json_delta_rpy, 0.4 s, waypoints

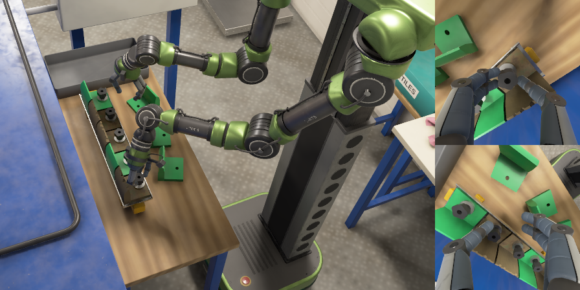R 463 -403 1006, 0 0 -100, -74 67 0, 48, tips 0 -33 146, 12 32 146, -12 32 146. L 545 -85 961, 0 0 -100, 77 64 0, 28, tips 0 24 146, 12 -20 147, -12 -21 147. Base. Camera 900 852 2438, -35 -51 -79, -89 44 11

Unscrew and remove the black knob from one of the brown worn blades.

{"right": {"position": {"x": 0.2, "y": -0.1, "z": -0.2}, "thumb": {"thumb_x": 0.0, "thumb_y": 0.7, "thumb_z": -0.3}, "index": {"index_x": 0.0, "index_y": 0.4, "index_z": 0.1}, "middle": {"middle_x": 0.0, "middle_y": 0.4, "middle_z": 0.1}}, "left": {"position": {"x": 0.4, "y": 0.3, "z": -0.2}, "rotation": {"roll": 0.1, "pitch": 0.0, "yaw": 5.0}, "grip": 0.08, "thumb": {"thumb_x": 0.0, "thumb_y": -25.9, "thumb_z": -11.5}, "index": {"index_x": 0.0, "index_y": 18.7, "index_z": -7.2}, "middle": {"middle_x": 0.0, "middle_y": 19.0, "middle_z": -7.2}}, "base": {"forward": 0.0, "left": 0.1, "turn_left": 0.0}}
